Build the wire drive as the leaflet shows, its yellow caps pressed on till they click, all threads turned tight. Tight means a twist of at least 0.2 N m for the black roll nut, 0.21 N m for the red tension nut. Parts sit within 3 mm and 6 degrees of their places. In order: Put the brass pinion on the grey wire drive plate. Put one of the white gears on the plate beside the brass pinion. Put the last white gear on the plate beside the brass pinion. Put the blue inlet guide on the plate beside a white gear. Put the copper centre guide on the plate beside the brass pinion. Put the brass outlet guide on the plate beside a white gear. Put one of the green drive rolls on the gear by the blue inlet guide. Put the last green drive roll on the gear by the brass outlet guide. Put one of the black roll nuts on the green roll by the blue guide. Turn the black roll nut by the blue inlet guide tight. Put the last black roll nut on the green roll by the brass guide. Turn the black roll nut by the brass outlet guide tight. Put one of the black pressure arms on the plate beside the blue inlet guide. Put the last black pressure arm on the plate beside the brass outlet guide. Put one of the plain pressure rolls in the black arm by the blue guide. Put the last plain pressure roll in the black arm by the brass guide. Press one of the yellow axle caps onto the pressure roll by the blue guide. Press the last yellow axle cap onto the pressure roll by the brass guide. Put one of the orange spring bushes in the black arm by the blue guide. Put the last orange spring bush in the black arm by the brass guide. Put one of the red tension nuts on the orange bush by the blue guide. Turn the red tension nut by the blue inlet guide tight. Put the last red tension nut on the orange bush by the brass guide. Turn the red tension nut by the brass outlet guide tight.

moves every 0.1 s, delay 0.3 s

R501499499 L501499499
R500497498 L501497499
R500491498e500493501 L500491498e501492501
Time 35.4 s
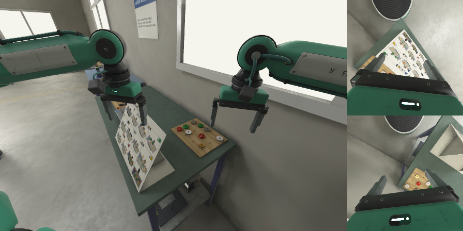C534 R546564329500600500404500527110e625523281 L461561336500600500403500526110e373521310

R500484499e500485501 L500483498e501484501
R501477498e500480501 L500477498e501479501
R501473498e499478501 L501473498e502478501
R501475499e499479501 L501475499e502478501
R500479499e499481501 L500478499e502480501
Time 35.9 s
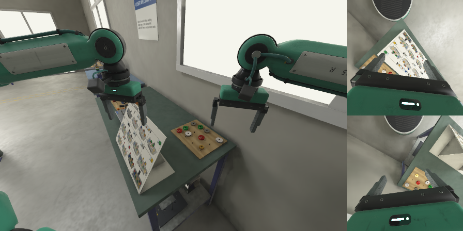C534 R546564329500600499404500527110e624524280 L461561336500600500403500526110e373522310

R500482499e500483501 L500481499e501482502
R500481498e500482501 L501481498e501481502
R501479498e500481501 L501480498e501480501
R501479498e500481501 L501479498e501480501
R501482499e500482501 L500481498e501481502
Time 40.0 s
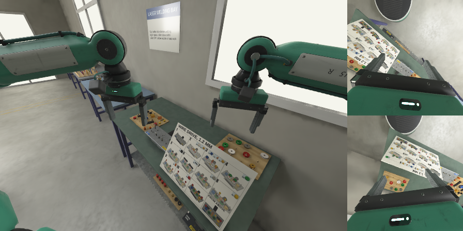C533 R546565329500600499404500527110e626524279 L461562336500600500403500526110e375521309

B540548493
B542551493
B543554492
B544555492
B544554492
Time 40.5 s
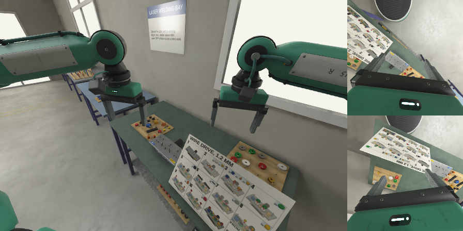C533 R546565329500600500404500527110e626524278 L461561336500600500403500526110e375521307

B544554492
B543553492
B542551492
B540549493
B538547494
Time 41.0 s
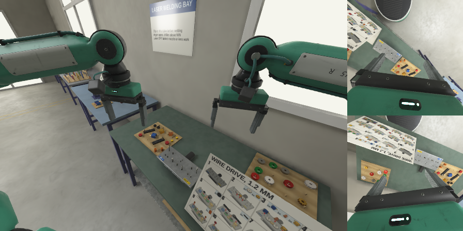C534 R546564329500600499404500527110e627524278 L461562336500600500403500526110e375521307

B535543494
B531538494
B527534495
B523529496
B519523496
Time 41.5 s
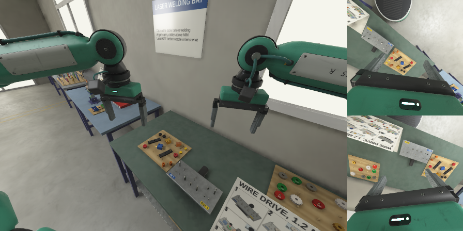C534 R547565328500600499404500527110e627523278 L461562335500600500403500526110e375521307

B514517497
B509512499
B504506500
hold
hold
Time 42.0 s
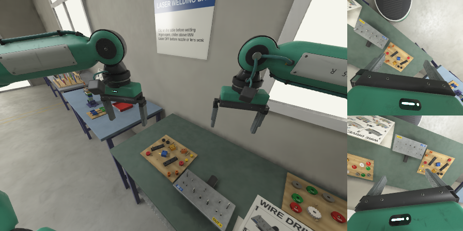C534 R547565328500600499404500527110e626523279 L462562335500600500403500526110e374521309

hold
hold
hold
hold
hold
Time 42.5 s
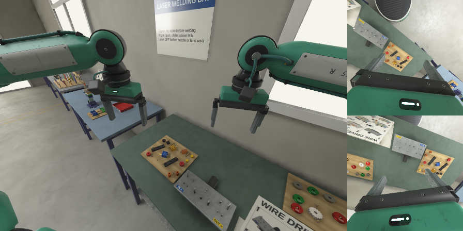C533 R546564329500600500404500527110e624524281 L461561336500600500403500526110e373521311

hold
hold
hold
hold
hold
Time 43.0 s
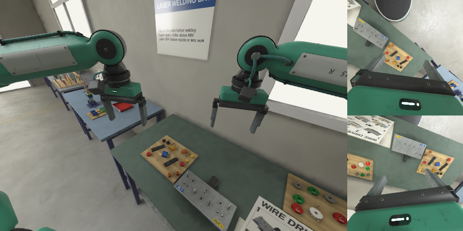C533 R546564329500600499404500527110e625524281 L461562336500600500403500526110e373521310

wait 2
R502500498500500500497 L501501499500499500496
R511506495500501500500 L503509504500495500500
R521513491500503500496 L506520510500490500491
R532520488501504500500 L510530516500486500500
R540524486501505500495 L512537520500482500493
R542526484500505500500e531519470 L512541521500480500500e513505516
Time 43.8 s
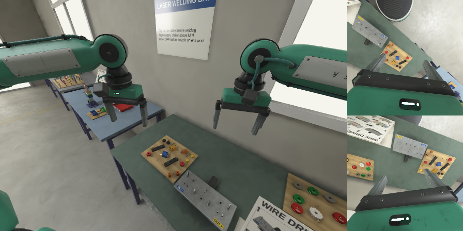C533 R550567328500600499404500528103e627525280 L462565337500600500402500521100e374521311

R542526483500505500495e529518468 L512541521501480500494
R541526483500505500500e527520467 L511541521501480500500
R541526484500506500495e525521466 L511541522501480500493
R541525485500506500500e522519465 L511541523501480499500
R541526484500505500496 L511541523500480499493
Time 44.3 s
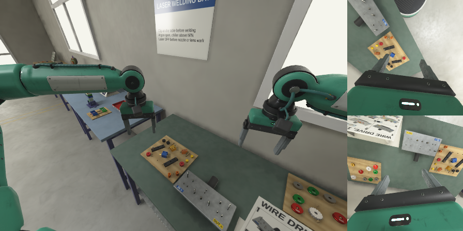C534 R570581320500600500407500537093e642534265 L468587349499600500401499486087e379525318

R541526484500505500500 L511542522500480500500
R541526484500505499495 L511542522501480500494
R541526484500505499500 L511541522501480500500e522513518
R540526484500505500495 L511541522501480500493e525513518
R540526484500506500500 L511541523501480500500e525518518
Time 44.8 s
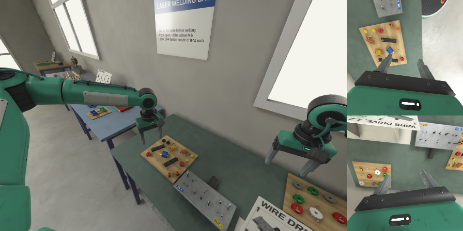C533 R593596312499600500412499547079e654546244 L474610362499600499414499449067e389531328

R541526484500506499495 L511542523500480499493e525520517
R541525485500505499500 L511542523500480499500
R540525485500505500496 L510541523501480500494
R540526484500505500500 L510540522501480500500
R540526484500506500495 L509538520501481499497
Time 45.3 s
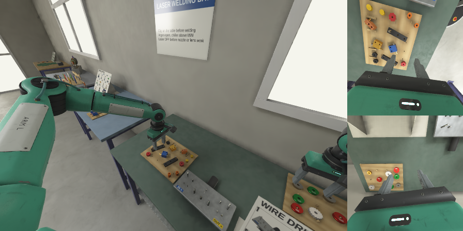C533 R616611303500600500417500555069e659555222 L480634375500600499439499421053e401540338

R540525484500506499500 L507533515501485499500e522520509
R539525485500505499495 L503527509501490500500
R540526485500505500500 L501518504501495500500
R540526484500505500496 L500511500
R539525484500505499500 L499504499
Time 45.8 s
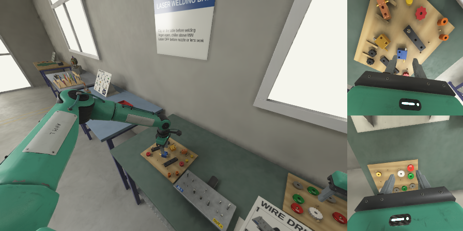C534 R639626295500600500423500564055e659561205 L485655385500600499468499405044e414552344

R539525485501506499495
R540525485501506499500
R540525485500505499495
R539525485500505500500
R536524486500505500500
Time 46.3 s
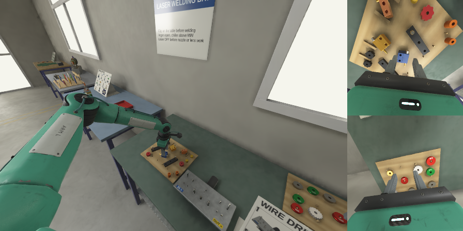C533 R662641286500600500430500571046e658563196 L485659386500600500471500404044e416556345

R527523489500504499500
R516521493500503499500
R507516497
R501510499501500499497
R499504499501500500497
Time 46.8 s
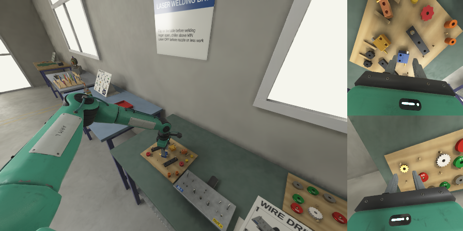C533 R680655279500600500436500577041e658564195 L485659386500600500470500404044e416556345

R499500499500500500500
hold
hold
hold
hold
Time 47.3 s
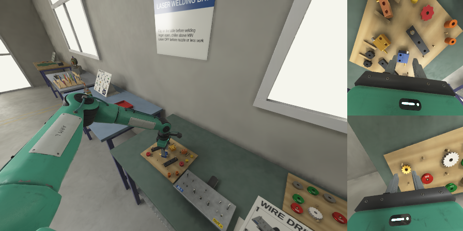C533 R682660279500600500437500577038e658565197 L485659386500600500470500404044e416556345

hold
hold
hold
R498498499 L498498499
R497497499
L498499499
hold
R499499499
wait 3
